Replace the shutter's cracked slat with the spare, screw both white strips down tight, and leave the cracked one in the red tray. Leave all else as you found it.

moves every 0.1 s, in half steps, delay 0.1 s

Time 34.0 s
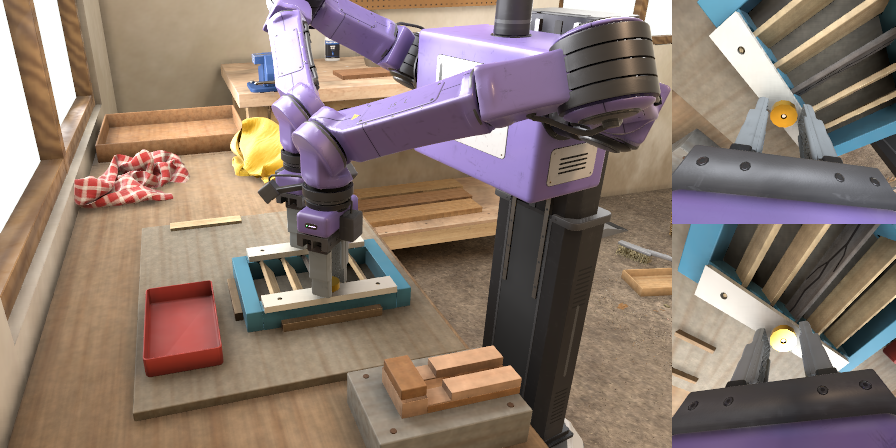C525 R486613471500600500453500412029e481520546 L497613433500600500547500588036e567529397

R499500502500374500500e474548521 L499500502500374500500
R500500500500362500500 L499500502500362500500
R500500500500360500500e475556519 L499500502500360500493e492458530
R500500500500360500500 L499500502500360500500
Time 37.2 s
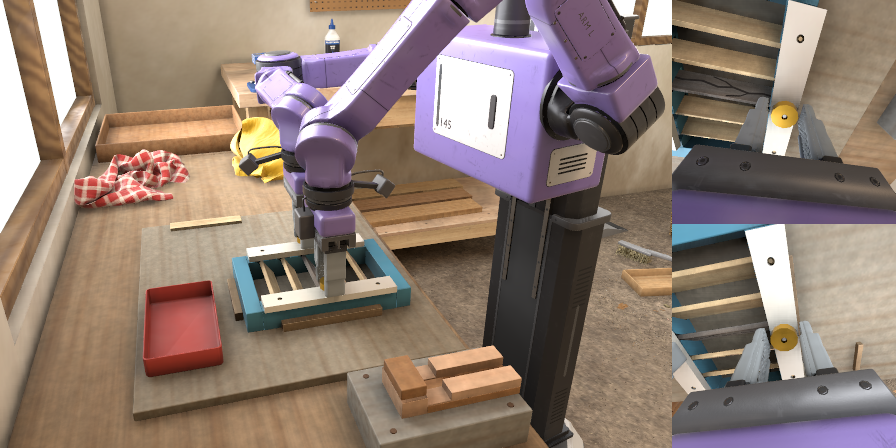C525 R486613471500600500481500598037e471557554 L497612433500600500518500402037e557499437

R500500500501640498500 L500500500500638500500e516526423
R500500500500640500500 L500500500500638500500
R500500500500640500500e503458499 L500500500500640500500
R500498500500638500500 L500498500500640500500
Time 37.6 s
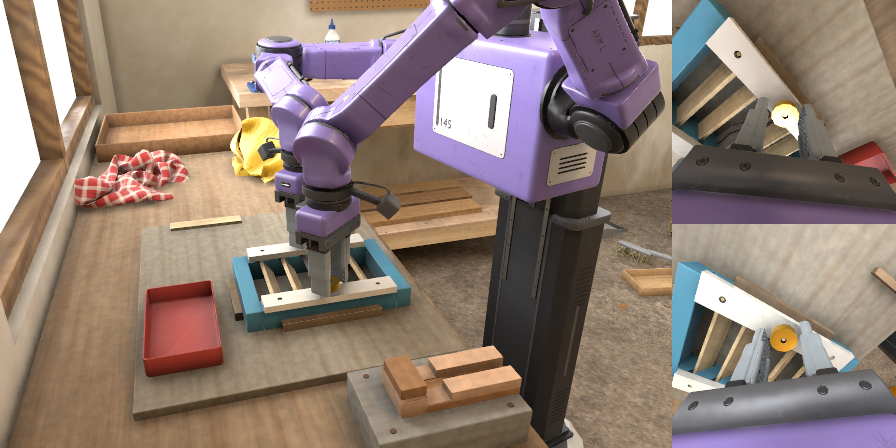C525 R486613471500600500562500578037e471550553 L497613433500600500438500422037e560503423

R500498500500638500500e506458492 L500498500500640500500
R500498500500640500500 L500500500500638500500
R500500500500640500500e509458491 L500500500500638500500
R500500500500640500500 L500500500500638500500
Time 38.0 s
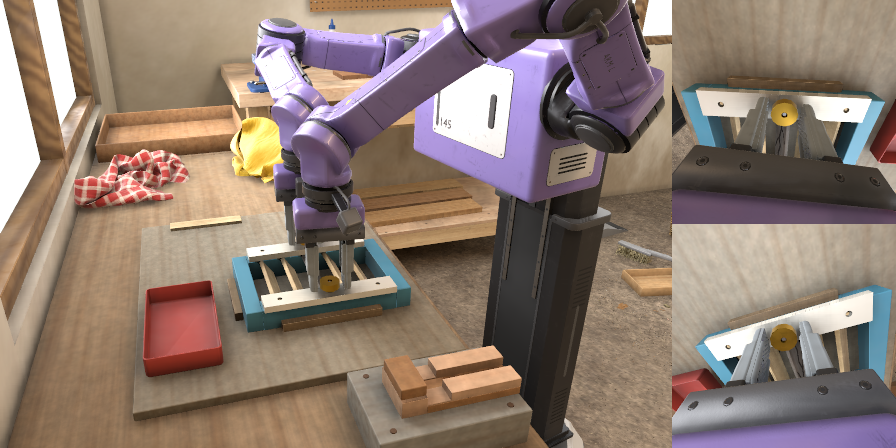C525 R486612471499600500600501505037e472542552 L497612433500600500400500496037e563510412

R500500500500640500500e513454493 L500500500502638501500
R500498500498640499500 L500500500502640501500
R502500501500640500500e516456490 L501500498500640500500
R500500500500640500500 L500500500499640502500
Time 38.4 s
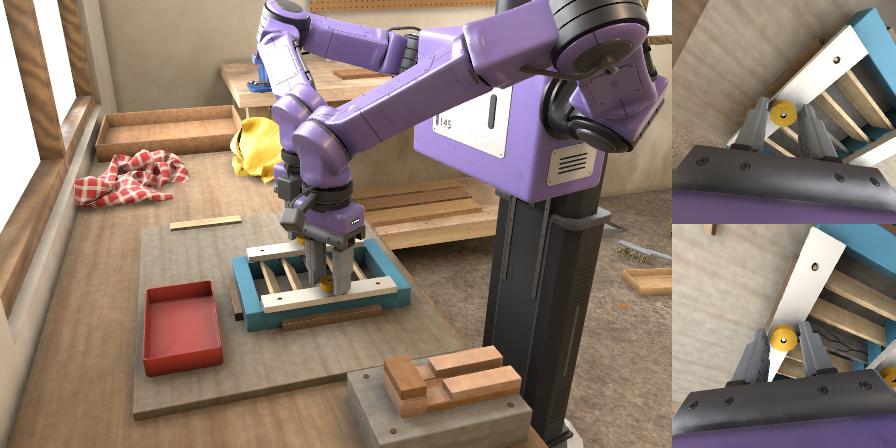C525 R486613471499600500561500420037e475531550 L497612433500600500440500580037e565520402

R500500500500640500500e521456486 L500500500500638500500e510548467
R499498502500638500500 L500500500500638500500
R500498500498630499500e523456485 L500500500500632500500
R500500500500592500500 L500500500500592500500
